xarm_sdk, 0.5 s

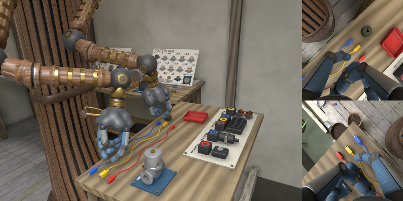R 499 -319 859, 0 -37 -93, 1 93 -37, 0, tips 0 33 117, 20 0 179, 0 -7 151, -20 0 179. L 501 48 878, -2 34 -94, -6 94 34, 0, tips 0 -33 117, 20 0 179, 0 7 151, -20 0 179. Base. Camera 1027 -839 1323, -51 79 -34, 85 53 -5
right.set_servo_cartesian([498.6, -319.1, 858.9, -158.6, 0.1, 179.7])
right.set_gripper_position(0)
right.move_thumb(0.0, 32.8, 116.8)
right.move_index(19.8, 0.0, 178.8)
right.move_middle(0.2, -7.3, 151.4)
right.move_ring(-19.8, 0.0, 178.8)
left.set_servo_cartesian([501.3, 47.5, 878.2, 160.3, -0.2, -176.3])
left.set_gripper_position(0)
left.move_thumb(0.0, -32.5, 117.1)
left.move_index(19.9, 0.0, 178.9)
left.move_middle(-0.1, 7.4, 151.1)
left.move_ring(-19.9, 0.0, 178.9)
base.move(0.0, 0.0, 0.0)

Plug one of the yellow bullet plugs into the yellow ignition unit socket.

right.set_servo_cartesian([498.9, -335.4, 825.0, -142.1, 0.0, 180.9])
right.move_thumb(0.0, 33.9, 121.4)
right.move_index(19.5, 0.0, 178.6)
right.move_middle(0.1, -19.1, 141.0)
right.move_ring(-19.5, 0.0, 178.6)
left.set_servo_cartesian([501.4, 47.6, 878.2, 160.3, -0.2, -176.3])
left.move_thumb(0.0, -34.0, 121.9)
left.move_index(19.3, 0.0, 179.2)
left.move_middle(0.0, 18.5, 141.0)
left.move_ring(-19.3, 0.0, 179.2)
